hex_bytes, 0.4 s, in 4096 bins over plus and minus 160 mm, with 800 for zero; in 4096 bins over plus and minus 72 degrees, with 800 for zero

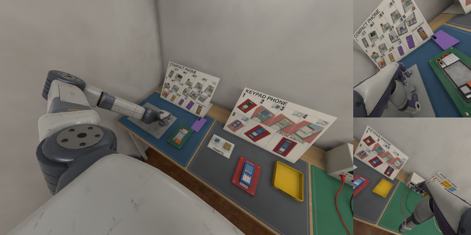R 554 273 -64, 0 100 0, 62 0 78, 96, tips 15 -12 123, 21 106 124, 4 106 125, -13 107 122, -28 104 102. L -73 645 489, 5 100 5, -51 7 -86, 31, tips 16 -15 107, 16 -79 108, 7 -43 74, -10 -40 66, -21 -39 60. Head 39 50. Camera 1540, 0 77 64, 100 0 0

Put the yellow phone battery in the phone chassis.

7FF7FF80080080080000080080080080080080080080080080080080080080080045963181B85F7EB7B9AD3800800800800800800800800800800800800800800800800800
